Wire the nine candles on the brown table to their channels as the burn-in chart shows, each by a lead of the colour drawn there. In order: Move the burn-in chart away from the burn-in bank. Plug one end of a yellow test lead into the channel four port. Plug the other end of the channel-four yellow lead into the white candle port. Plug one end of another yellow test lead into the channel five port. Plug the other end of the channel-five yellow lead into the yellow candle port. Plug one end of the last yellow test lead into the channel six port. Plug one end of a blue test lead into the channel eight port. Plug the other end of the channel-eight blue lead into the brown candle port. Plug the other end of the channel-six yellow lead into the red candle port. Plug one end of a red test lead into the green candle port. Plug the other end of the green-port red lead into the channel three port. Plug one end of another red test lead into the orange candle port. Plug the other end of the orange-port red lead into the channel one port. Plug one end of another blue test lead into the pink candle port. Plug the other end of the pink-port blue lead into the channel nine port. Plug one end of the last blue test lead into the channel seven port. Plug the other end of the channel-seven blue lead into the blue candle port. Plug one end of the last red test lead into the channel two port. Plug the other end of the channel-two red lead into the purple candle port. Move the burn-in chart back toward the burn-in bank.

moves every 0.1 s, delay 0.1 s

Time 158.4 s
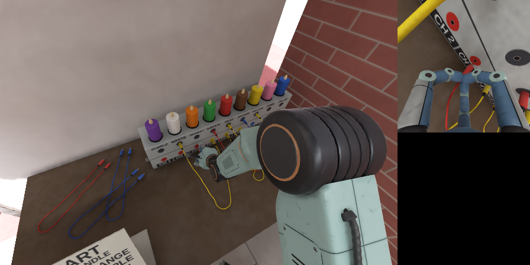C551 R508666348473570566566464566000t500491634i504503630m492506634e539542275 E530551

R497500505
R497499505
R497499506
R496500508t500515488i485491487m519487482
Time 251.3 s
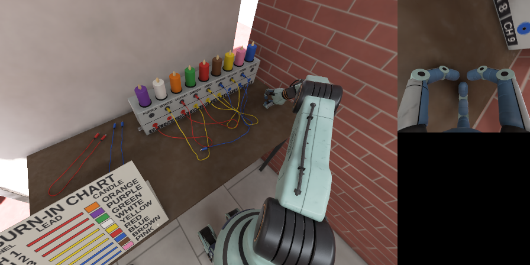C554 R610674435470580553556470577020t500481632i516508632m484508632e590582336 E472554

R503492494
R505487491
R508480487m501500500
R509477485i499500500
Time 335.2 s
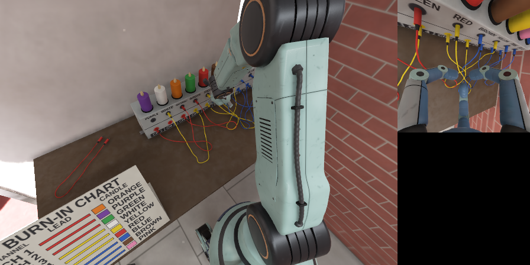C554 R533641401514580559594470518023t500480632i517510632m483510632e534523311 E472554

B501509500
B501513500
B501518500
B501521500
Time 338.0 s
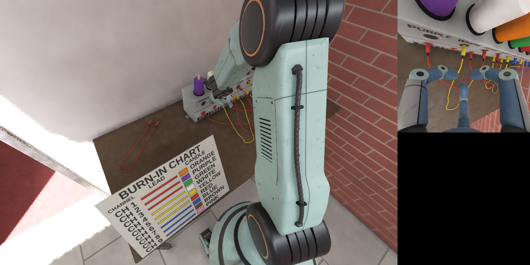C554 R533641401514580559594470518023t500480632i517510632m483510632e534523311 E472554

hold
R490495497501499500500
R478491495502499500500
R463493492502499500500
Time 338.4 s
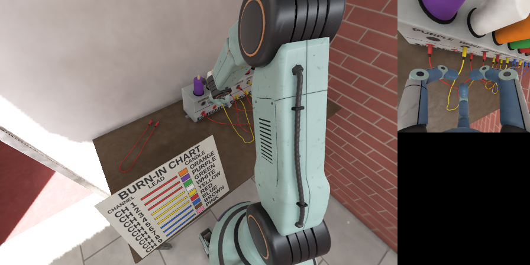C554 R530640401514579559594470519023t500480632i517510632m483510632e534523310 E472554

R451499489501498500500
R443505487500498500500
R439509487500498500500
R438513486499498499500
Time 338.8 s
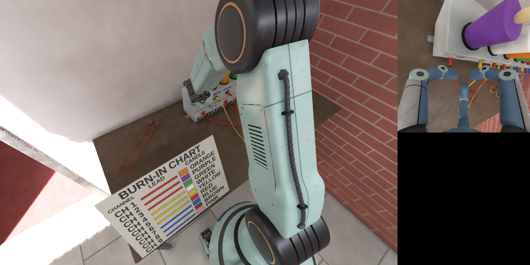C554 R512639397513578561593469520023t500480632i517510632m483510632e525523308 E472554

R438516486499498499500
R439518487
R440520487499499500500
R441522487499500500500
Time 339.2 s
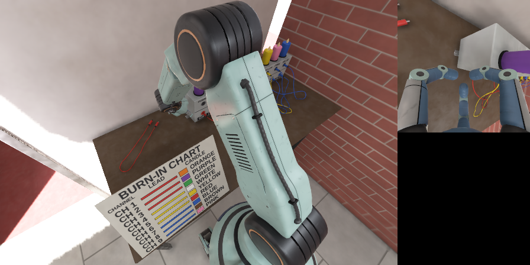C554 R482647390513579560592468522023t500480632i517510632m483510632e511530309 E472554

R442524488
R441527489500501500500
R444528489500502501500
R451528491500502502500
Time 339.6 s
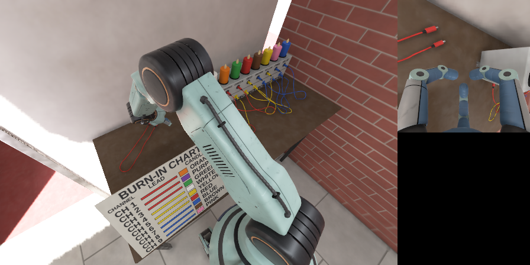C554 R459657386514579559592468521023t500480632i517510632m483510632e495543310 E472554

R459527494500502502500
R473523499
R484518502500501501500
R493510502
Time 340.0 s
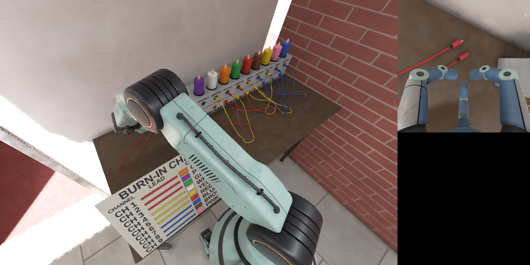C554 R441669383515580559593469518023t500480632i517510632m483510632e483557310 E472554

hold
hold
hold
R501508506500501500500
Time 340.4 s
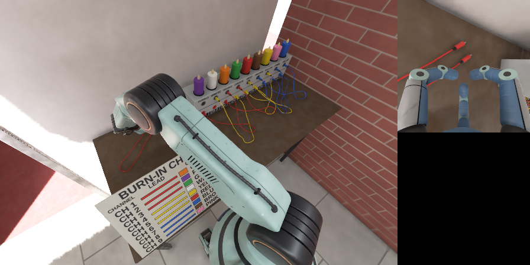C554 R440671383515580559594470518023t500480632i517510632m483510632e481561310 E472554

R502516513500502500500
R503522518500503500500
R503523519500504500500
R503521516500504500500
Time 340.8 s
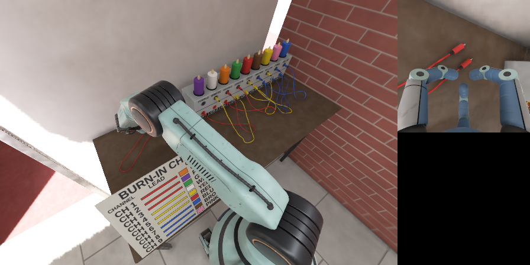C554 R441678389517580558594470514023t500480632i517510632m483510632e481567313 E472554

R503517512
R503513509501501501500
R502509507
R501505503500500500500
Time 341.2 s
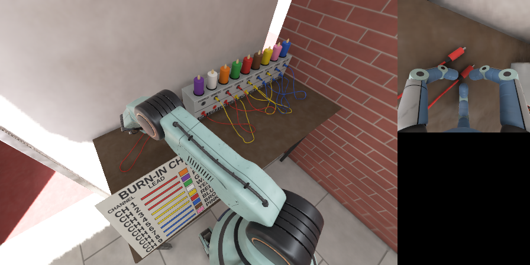C554 R442685394519580557595470511023t500480632i517510632m483510632e480576317 E472554

hold
Rt500500501
hold
Rt500505501i496497500m504497500
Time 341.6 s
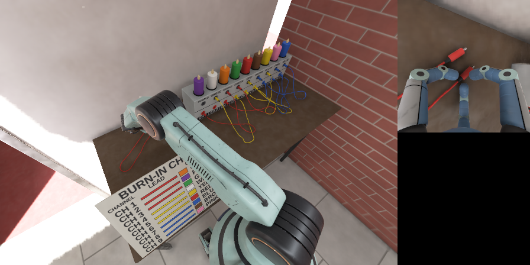C554 R442685395518580557595470511023t500481632i517510632m483510632e480577317 E472554

hold
Rt500505500i496497500m504497500
Rt500504500i496498500m504497500
Rt500504500i496498500m504497500
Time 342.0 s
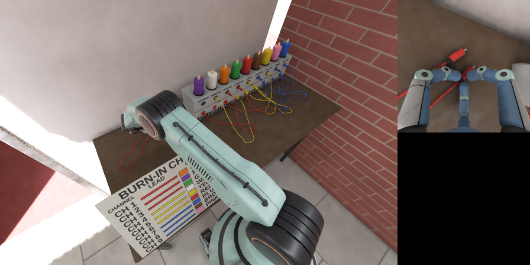C554 R442685395518580557595470511013t500486632i513507633m488508632e480577317 E472554

Rt500504500i496498500m504497500
Rt500504500i498499500m504497500
Rt500503497i495497496m504497496
R501501501
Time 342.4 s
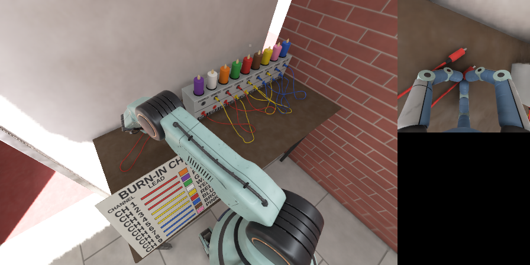C554 R442685395519580557595470511007t500489633i510506633m490507634e480577317 E472554

R501498501t500502497
R500495501i498499499m504497497
R500491500t500503498m505496496
R500488499t500504498i498499500m506496496
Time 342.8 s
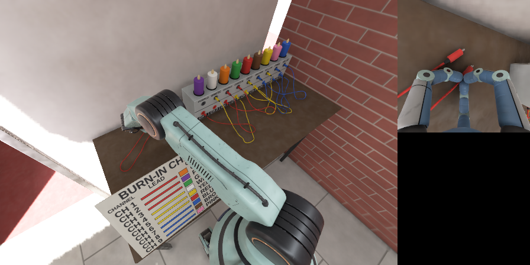C554 R442684395519580557595470511004t500489632i508504630m491506632e481577317 E472554

R500485499t500505497m506495495
R500483500i497498499m507495495
R500483500t500506496i494496496m508495494
R500484500t500506496i494496496m508494494
